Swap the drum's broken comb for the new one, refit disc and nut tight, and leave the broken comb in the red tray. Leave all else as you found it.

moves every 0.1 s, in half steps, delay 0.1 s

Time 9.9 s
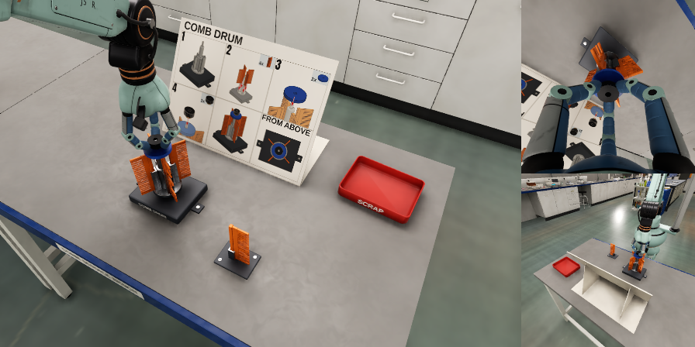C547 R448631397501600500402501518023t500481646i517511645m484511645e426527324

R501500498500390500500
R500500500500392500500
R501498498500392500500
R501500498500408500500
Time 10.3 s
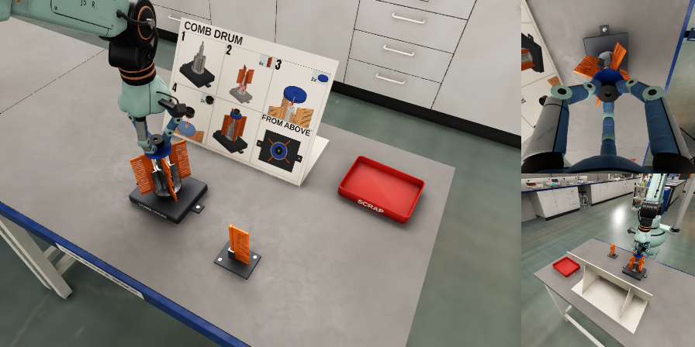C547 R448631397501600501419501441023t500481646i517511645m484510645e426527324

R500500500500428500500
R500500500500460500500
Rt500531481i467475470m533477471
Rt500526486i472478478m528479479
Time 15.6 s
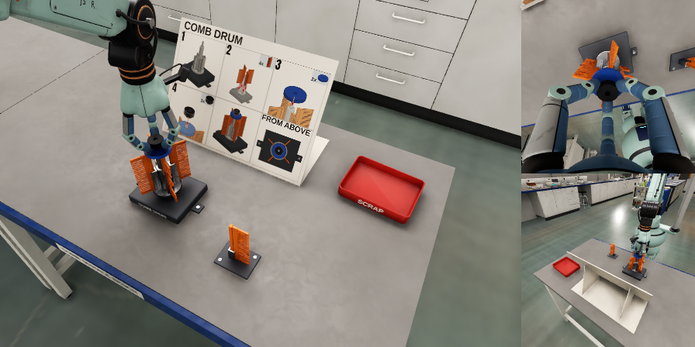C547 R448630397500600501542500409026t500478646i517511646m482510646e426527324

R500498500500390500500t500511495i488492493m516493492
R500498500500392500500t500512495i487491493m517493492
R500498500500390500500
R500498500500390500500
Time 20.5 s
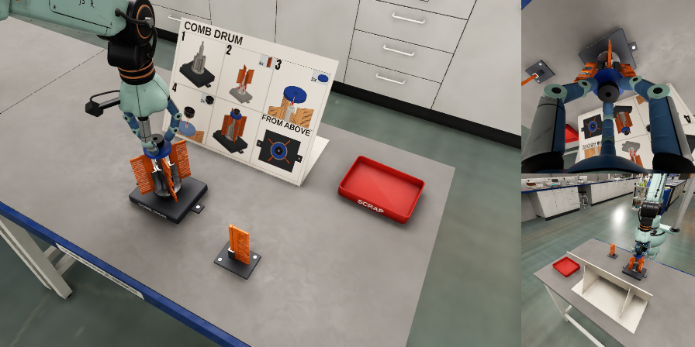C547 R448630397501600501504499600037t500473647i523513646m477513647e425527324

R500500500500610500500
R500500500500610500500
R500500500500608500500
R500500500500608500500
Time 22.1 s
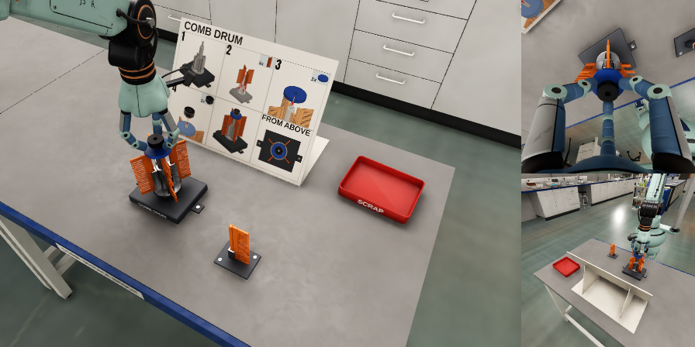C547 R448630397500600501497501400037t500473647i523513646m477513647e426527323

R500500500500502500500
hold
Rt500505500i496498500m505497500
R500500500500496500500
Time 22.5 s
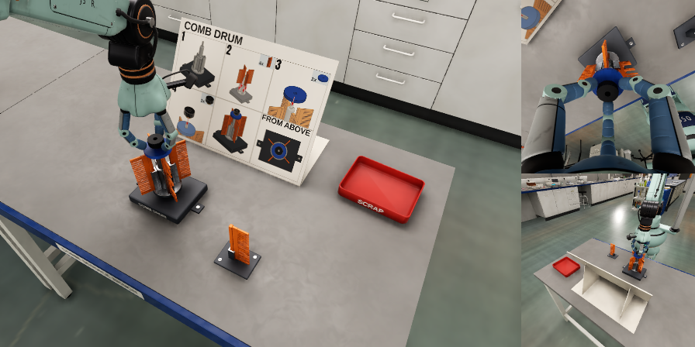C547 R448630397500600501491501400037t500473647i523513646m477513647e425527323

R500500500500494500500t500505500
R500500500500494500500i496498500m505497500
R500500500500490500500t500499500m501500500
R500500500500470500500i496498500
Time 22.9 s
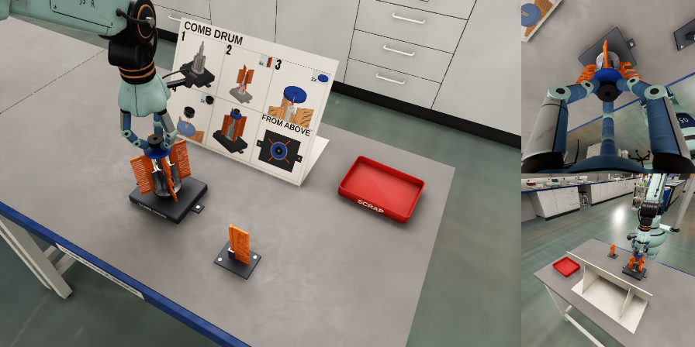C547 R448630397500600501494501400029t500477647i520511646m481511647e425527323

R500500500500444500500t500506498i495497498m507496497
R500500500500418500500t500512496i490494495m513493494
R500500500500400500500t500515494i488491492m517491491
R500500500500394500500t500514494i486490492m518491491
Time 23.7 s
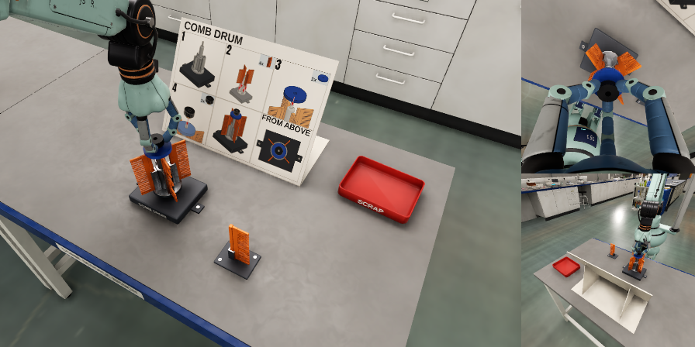C547 R448630397501600501591500459025t500479646i517511646m482509646e425527323

R500500500500392500500
R500500500500390500500
R500500500500388500500
R500500500500388500500
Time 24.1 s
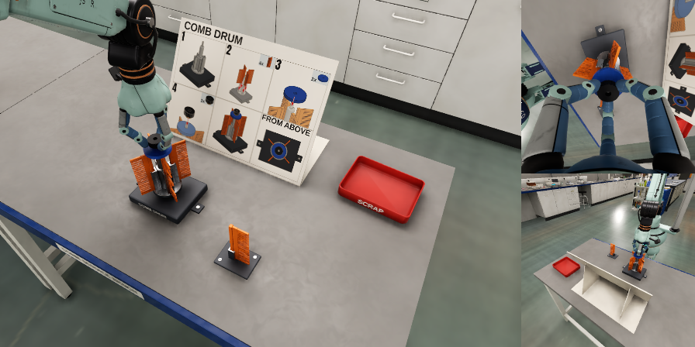C547 R448630397501600501593499538025t500479646i517511646m483509646e425527323

R500500500500390500500
R500500500500390500500
R500500500498390499500
R500500500498390499500
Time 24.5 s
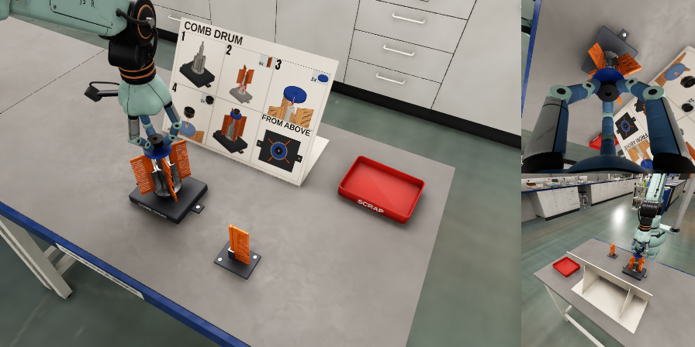C547 R448630397501600501525499597025t500479646i518511646m483509646e425527323

R498500499500390500500
R498500499500390500500
R500500500500390500500i487488492m517492491
R500500500500390500500
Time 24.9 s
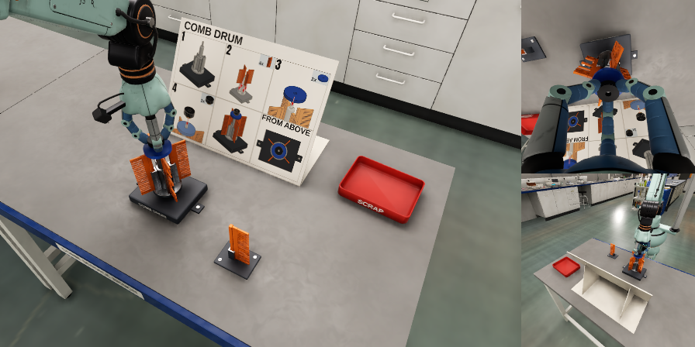C547 R448630397501600501455499589025t500479646i518511646m483510647e425527323

R499500497500390500500
R499500497498390499500
R501500498498390499500
R501500498500390500500
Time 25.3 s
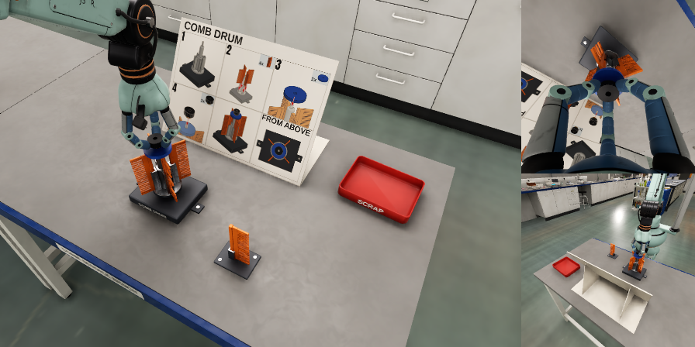C547 R448630398501600501404500528025t500479646i518510646m483510646e425527323

R501500498500392500500
R501500498500388500500
R501500498500392500500
R501500498500408500500
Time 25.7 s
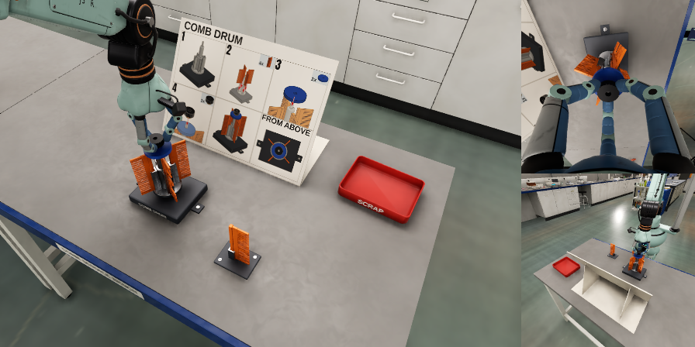C547 R448630398501600501414501449025t500479646i518510646m483510646e425527323

R501500498500428500500
R501500498500460500500
hold
hold
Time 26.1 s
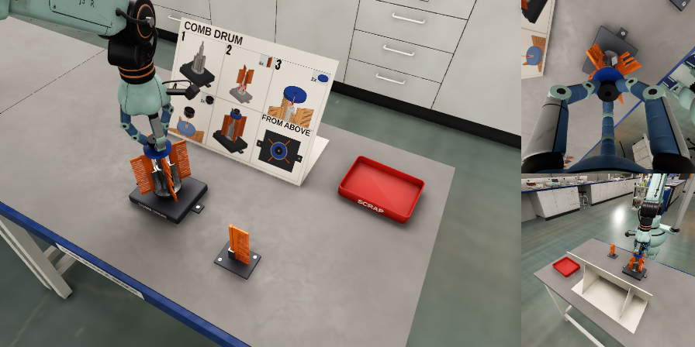C547 R448630397500600501452501412025t500479646i518510646m483510646e425527323

Rt500510496i490491494m513494494
R503500499500506500500t500503498i497497498m504498498
R503500499500510500500t500499500i501501500m499501500
R501500498498516499500t500497500i503502500m497501500
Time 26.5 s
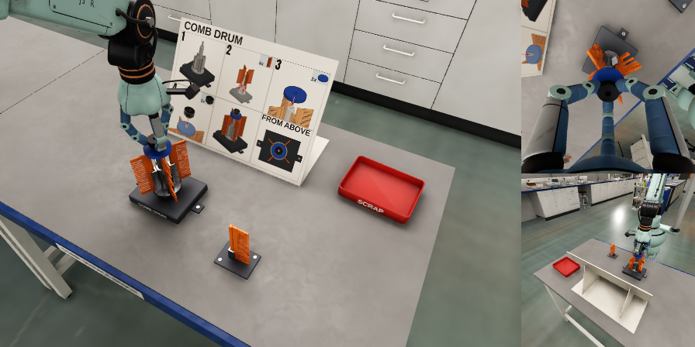C547 R448630397500600501450501413026t500478646i518511646m482510647e425527323

R501500498498534499500t500496500i504502500m496502500
R500502500500556500500
R500500500500582500500i502501500
R500500500500602500500m498501500
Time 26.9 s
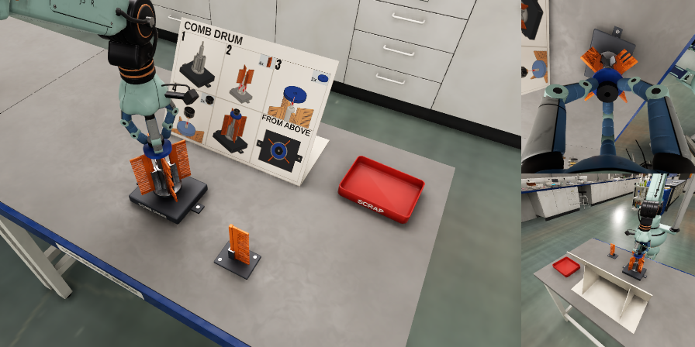C547 R448630397501600501431501428034t500474646i522512646m479512647e425527323

R500500500500606500500i501501500m498501500
R500500500500606500500t500499500
R500500500500608500500
R500500500500610500500
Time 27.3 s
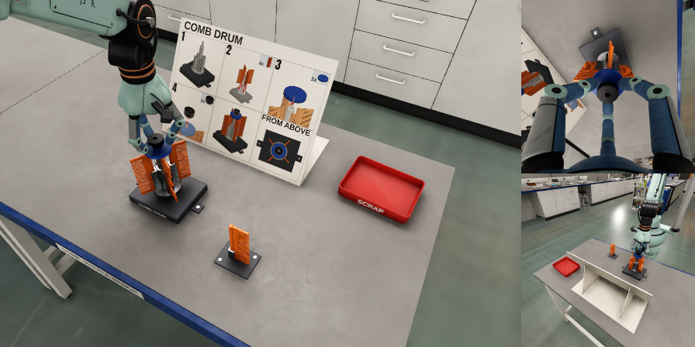C547 R448630397500600501400500507037t500473646i523513646m477513647e425527323

R500500500500610500500
R500500500500608500500
R500500500500610500500
R500500500500610500500
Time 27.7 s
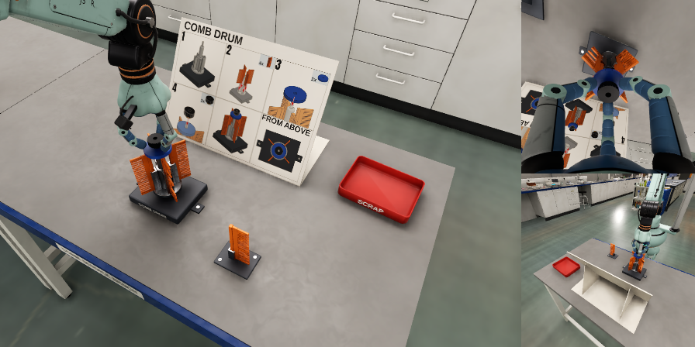C547 R448630397500600501429500571038t500473646i523513646m476513647e425527323

R500498500500608500500
R500498500500606500500
R500500500500608500500
R500500500500610500500
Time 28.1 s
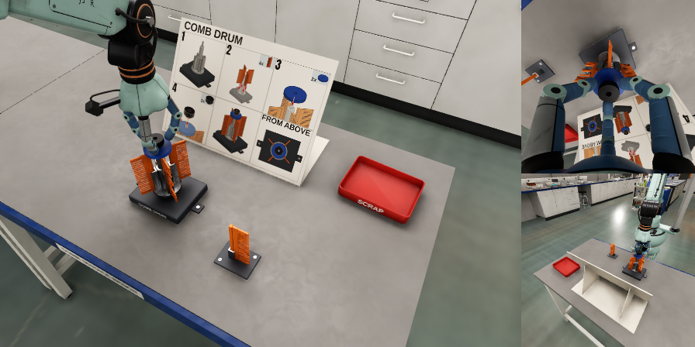C547 R448630397501600501503499600038t500473646i523513646m476513647e425527323

R500500500500610500500
R500500500500610500500
R500500500500610500500
R502500501500610500500
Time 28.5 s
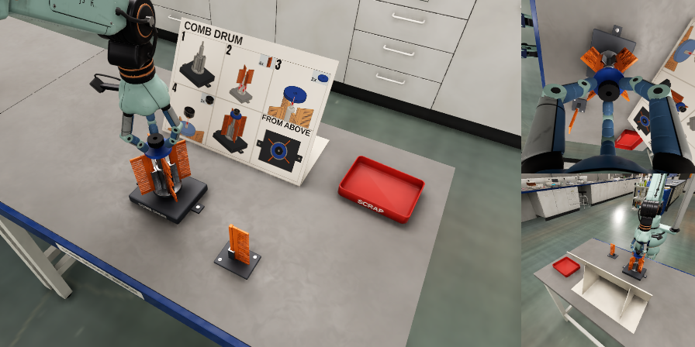C547 R448630397501600500575499566038t500473646i523513646m476513647e425527323

R502500501500608500500
R500500500501608498500
R500500500501610498500
R500500500500610500500
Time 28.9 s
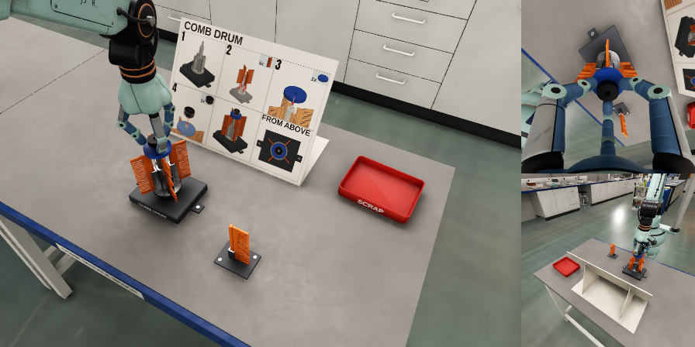C547 R449630397501600501598499479038t500473646i523513646m476513647e425527323

R500500500500608500500
R500500500500608500500
R498500499500608500500
R500500500501606498500
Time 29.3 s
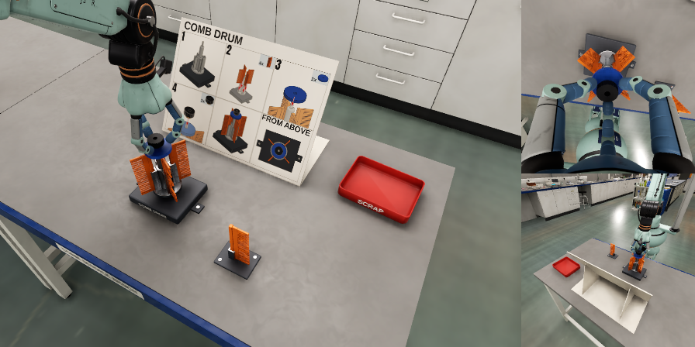C547 R448630397500600500552500415038t500473646i523513646m476513647e426527323

R500498500501590498500
R500500500500568500500
R500500500500540500500
hold
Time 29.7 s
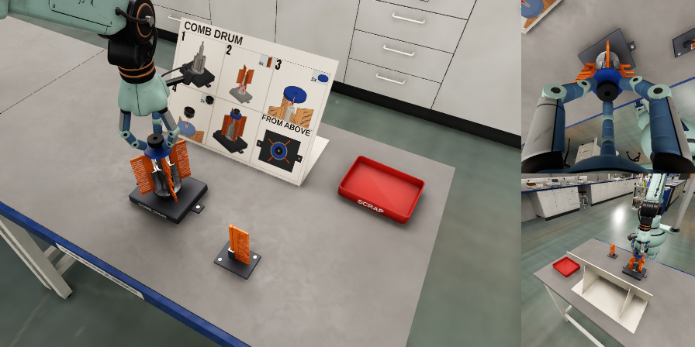C547 R448630397501600501494501400038t500473646i523513646m476513647e425527323

hold
hold
R499500502500498500500t500504500i497498500m505498500
R499502502500496500500
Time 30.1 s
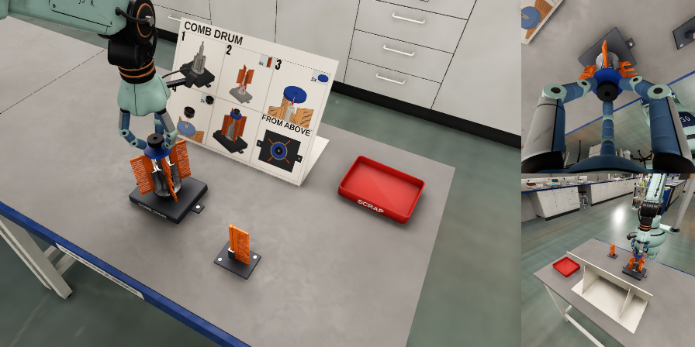C547 R448630397501600501492501400038t500473646i523513646m476513647e425527323

R498502499500494500500t500504500m505498500
R498500499500490500500t500504501i497498501m505497500
R500498500500470500500t500504501i497498501
R500500500500444500500t500501500i496498500
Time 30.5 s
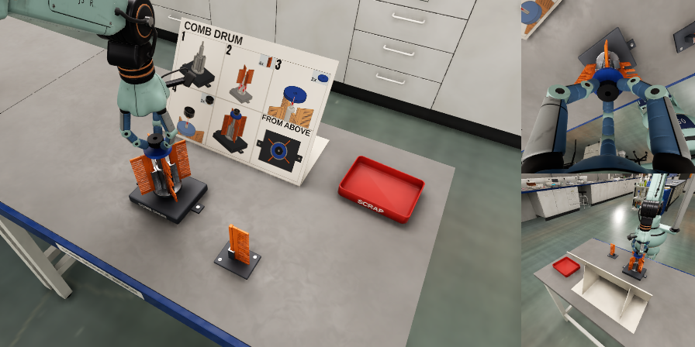C547 R448630397501600501499501400029t500477647i520512647m482511647e425527323

R500500500500418500500t500504498i496497498m505497498
R500500500499398502500t500509496i490494495m512494494
R500500500499392502500t500514493i485491491m518491490
R500500500500392500500i485490491m518491490
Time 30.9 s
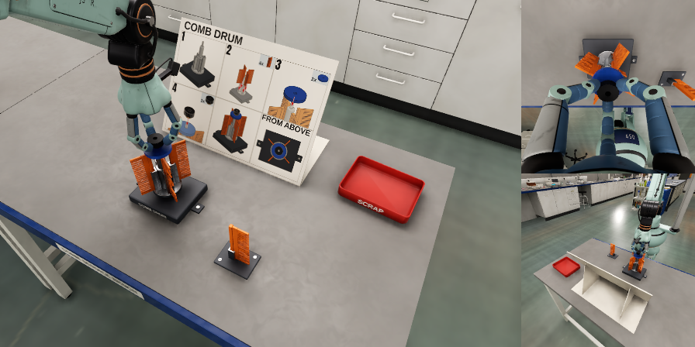C547 R448630397500600500560500420026t500479647i519511647m482510647e425527323

R500500500500390500500
R500500500500392500500
R500498500500390500500t500512495i485492492
R500498500500390500500
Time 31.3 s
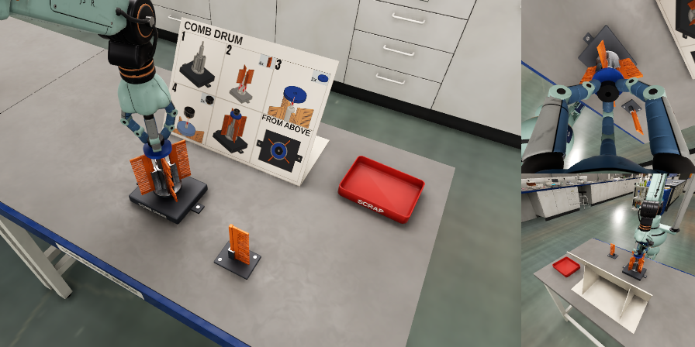C547 R448630397501600500600499499025t500479646i518510646m483510647e425527324

R500500500500390500500
R500500500500390500500
R500500500500392500500
R500500500499392502500
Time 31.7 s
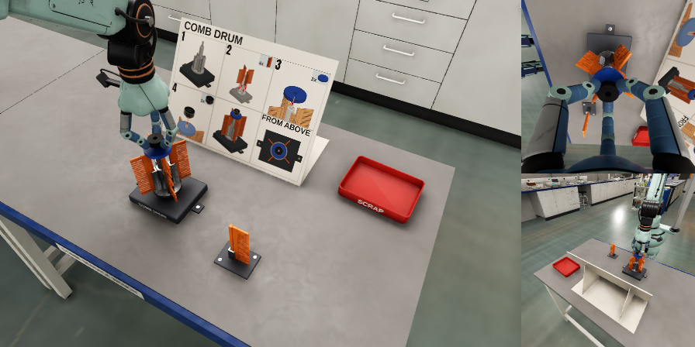C547 R448630397501600501576499565025t500479646i518511646m483510647e425527323

R500500500499392502500
R500500500500392500500
R500500500500392500500
R500500500500390500500
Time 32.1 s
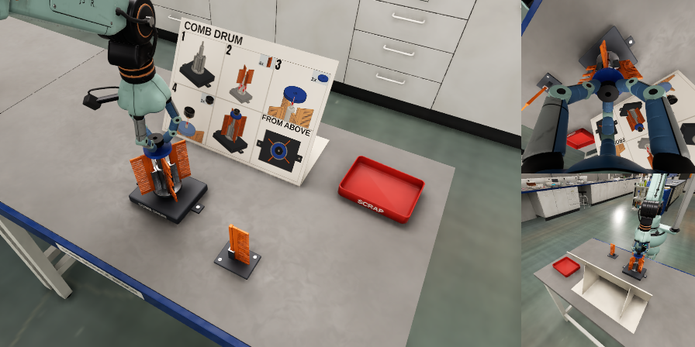C547 R448630397501600501495499600025t500479646i518511646m483510647e425527324

R500500500500390500500
R500500500500390500500
R500500500500392500500
R500500500500388500500
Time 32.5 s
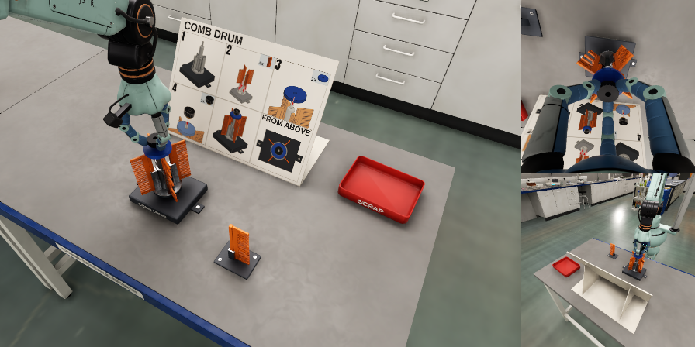C547 R448630397500600501423500563025t500479646i518511646m483510647e425527323

R500500500500392500500
R500500500498390499500
R500500500498388499500
R500500500500392500500
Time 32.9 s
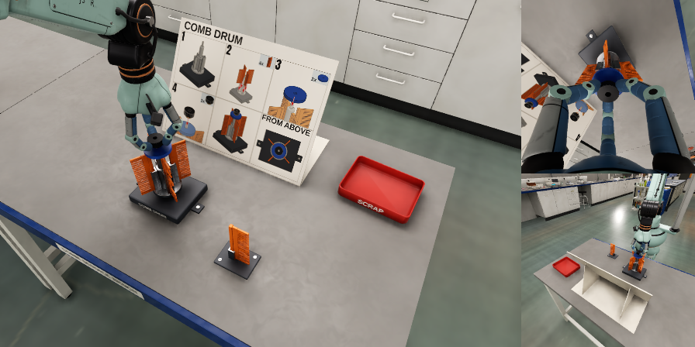C547 R448630397501600500401501487025t500479646i518511646m483510647e425527324

R500500500500392500500
R500500500500392500500
R500500500500408500500
R500500500500430500500m518492491
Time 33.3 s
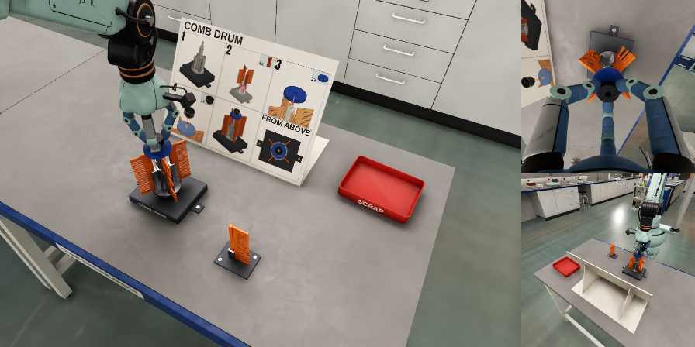C547 R448630397501600501438501422025t500479646i518511646m483510647e425527323

R500500500500460500500
hold
hold
hold
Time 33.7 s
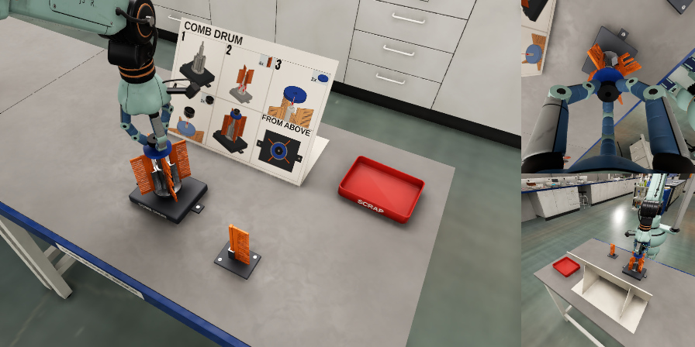C547 R448630397500600501453501412025t500479646i518510646m483510647e425527323

R500500500500502500500t500506498i492496497m509496496
R500500500500506500500t500501500i499500500m501500500
R500500500500508500500t500498500i502501500m498501500
R500502500500514500500t500496500i503502500m496502500
R500502500500534500500t500496500i503502500
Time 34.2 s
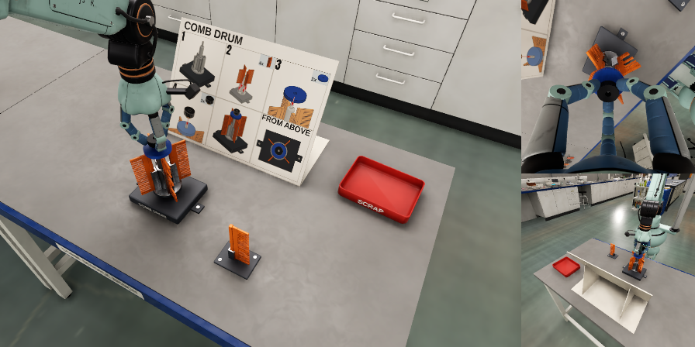C547 R448630397500600501448501414029t500478647i520511646m481511647e425527323

R500500500500556500500t500497500
R500500500500582500500m497502500
R500500500500598500500t500499500
R500500500500606500500t500499500
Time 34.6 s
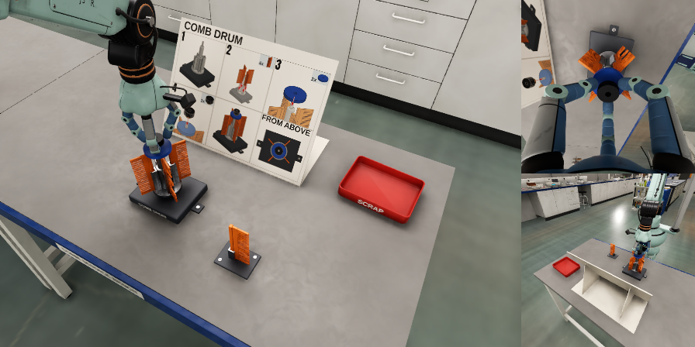C547 R448630397500600501414501449036t500474647i522513647m478513647e425527323

R500498500500608500500
R500500500500608500500i501500500
R500500500500608500500
R500500500500608500500
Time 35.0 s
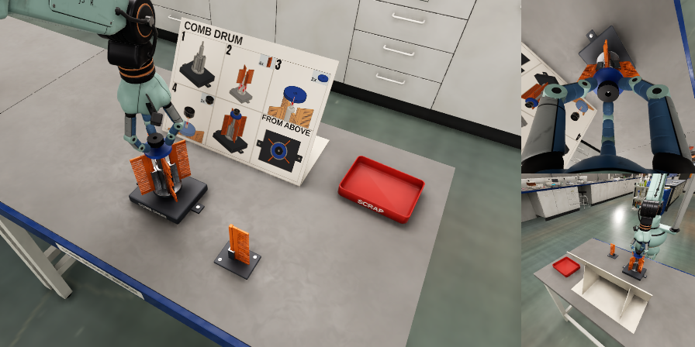C547 R448630397501600501404500526037t500473647i523513647m477514647e425527323

R500500500500608500500
R500500500500606500500
R500500500500608500500
R500500500500608500500
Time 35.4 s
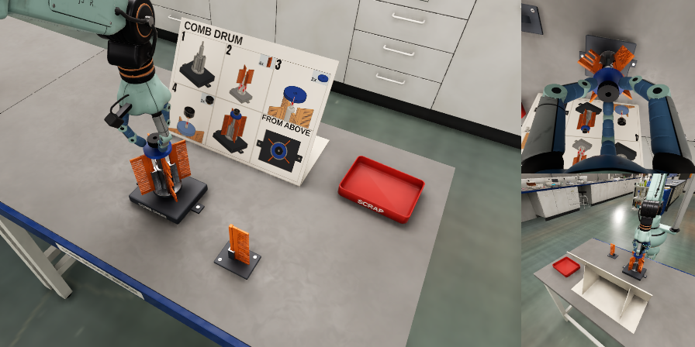C547 R448630397501600501444500583038t500473647i523513647m477514647e425527323

R500500500502608501500
R500500500502610501500
R500500500500604500500
R500500500500590500500
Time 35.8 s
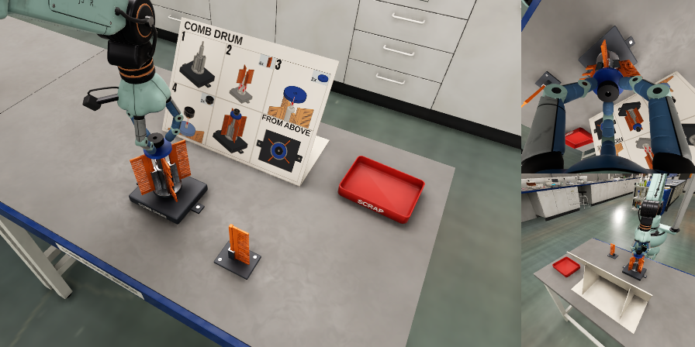C547 R448630397501600501532499595038t500473647i523513647m477514647e425527323

R500500500500568500500
R500498500500538500500
hold
R500500500500502500500
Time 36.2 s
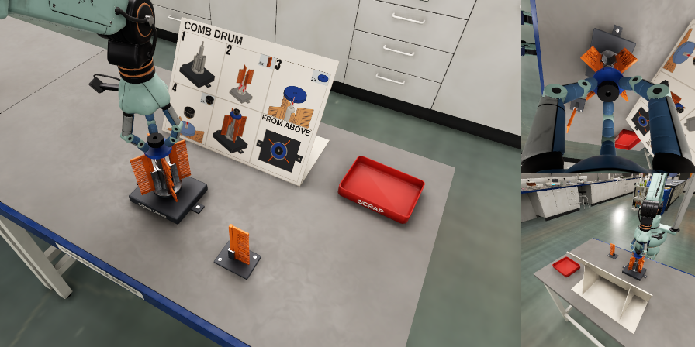C547 R448630397501600501567499574038t500473647i523513647m477514647e425527323

hold
hold
R500500500500496500500t500505500i495498500m505497500
hold
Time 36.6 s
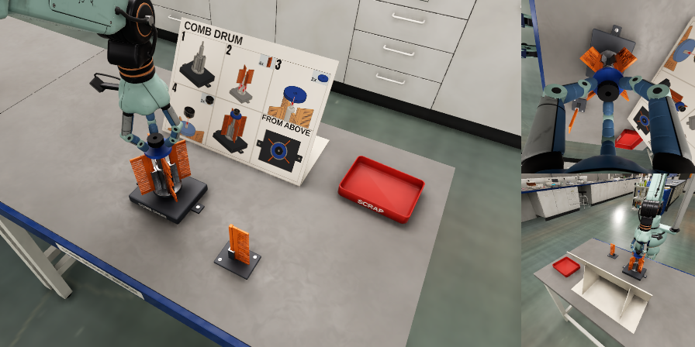C547 R448630397501600501568499573038t500473647i523513647m477514647e425527323

R500500500500494500500t500505500
R500500500500490500500t500505500i496497500m505497500
R500500500500470500500t500502499i497498498m504498498
R500500500500444500500t500507497i490494495m510494495
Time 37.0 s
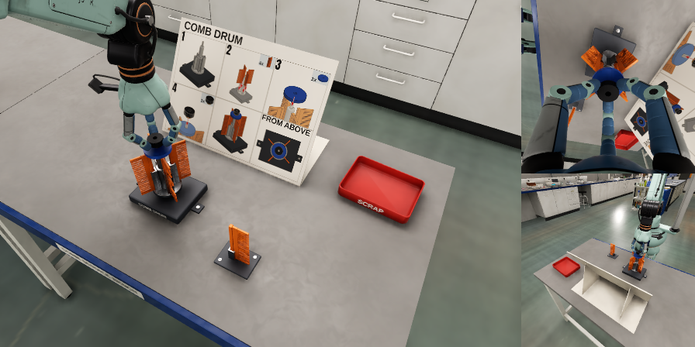C547 R448629397501600501558499581028t500479647i519512647m481511647e425527323

R500500500500418500500t500511494i485490491m515492491
R500500500499400502500t500512494i484490491m516491491
R500498500499392502500i485490492
R501498498500392500500m515492492
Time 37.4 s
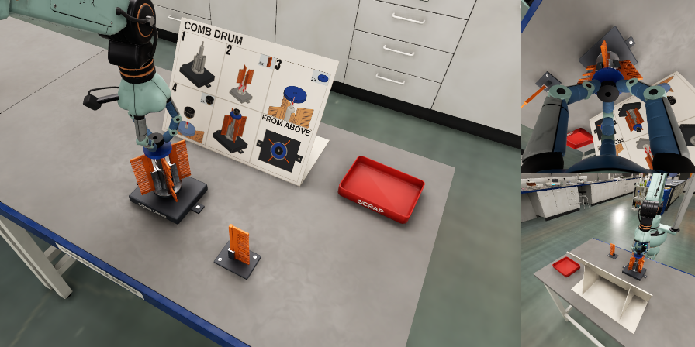C547 R448630397500600500503500600025t500480646i518511646m482510646e425527324

R499498497500390500500
R498498499500390500500
R500498500500390500500
R501498498500390500500
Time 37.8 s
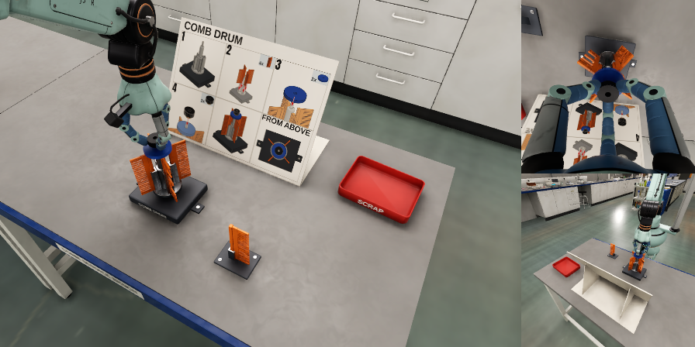C547 R448630397500600501422500563025t500480646i517511646m482510646e425527323

R501498498500392500500i487489492
R500498500500394500500
R500498500500390500500
R501498498500392500500
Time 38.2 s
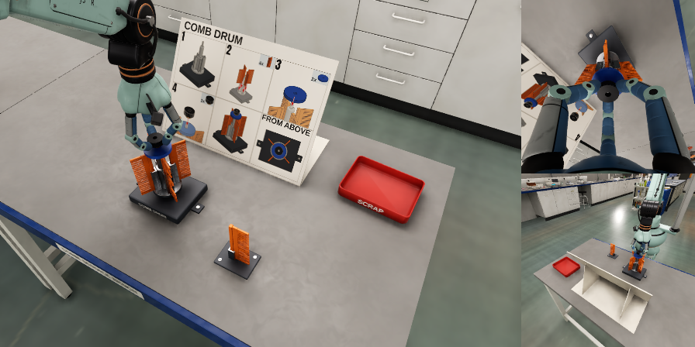C547 R448629397500600501401500486025t500480646i518510646m483510646e425527323

R501500498500392500500
R500502500500394500500
R500500500500410500500
R500498500500430500500
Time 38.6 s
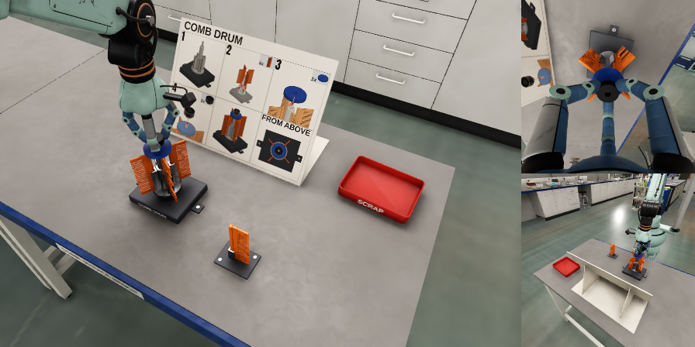C547 R448630397500600500432501426025t500479646i518510646m483510646e425527323

R500494500500460500500
R500492500500486500500
hold
R500498500
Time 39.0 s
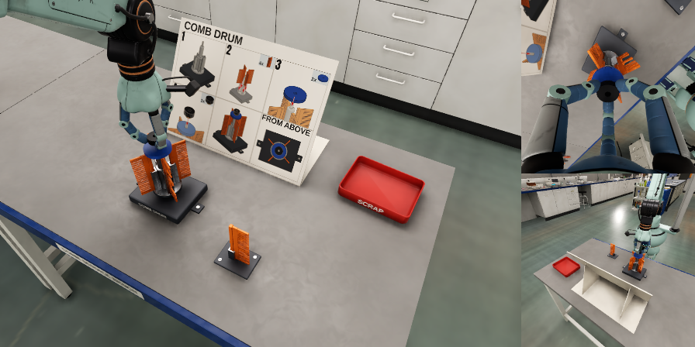C547 R448628397500600500453501412025t500479646i518510646m483510645e425527323

hold
Rt500512495i486491493m513491493
R500498500
R500486500
R496474499500502500500
R479468498500514500500
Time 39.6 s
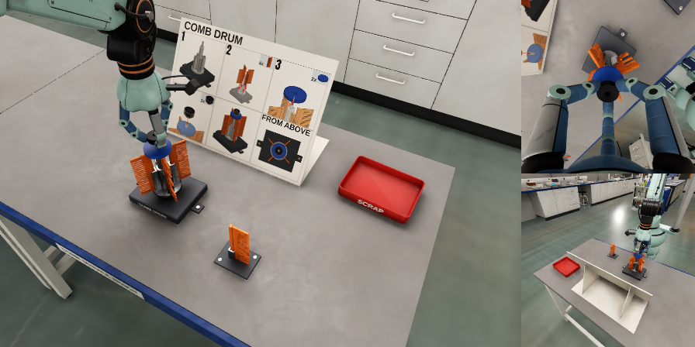C547 R448627397500600500453501412025t500479646i518510646m483510645e425526323

R455468499500530500500
R425480498500548500500
R400492498500562500500
R391500497500568500500
